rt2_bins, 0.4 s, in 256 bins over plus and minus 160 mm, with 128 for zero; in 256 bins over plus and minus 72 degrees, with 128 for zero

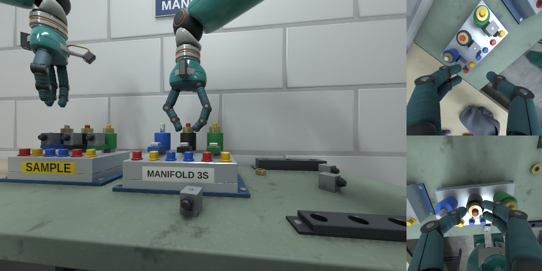R 505 80 130, 0 1 -100, -6 -100 -1, 27, tips 0 -23 145, 12 21 146, -12 23 146. L 463 397 194, 1 0 -100, -77 -63 -1, 45, tips 0 31 145, 12 -31 147, -12 -31 146. Base. Head 6 0. Camera 183 9 105, 99 10 0, 10 -99 0

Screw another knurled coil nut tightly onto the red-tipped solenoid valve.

0 127 128 128 128 127 159 195 128 128 128 128 128 128 128 128 128 128 128 128 128 128 128 163 128 128 128 128 128 128 128 128 128 128 128 128 128 128
